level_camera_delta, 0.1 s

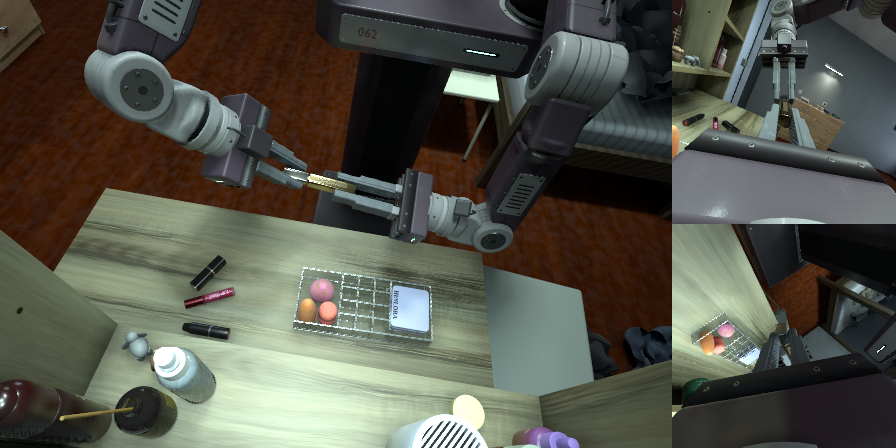R -21 448 381, 62 75 24, 18 -43 88, 19. L 56 468 374, -98 -14 14, 17 -23 96, 19. Camera 652, 8 83 54, 100 -10 0

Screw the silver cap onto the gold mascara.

R500500500500500500482 L500500500493499501498
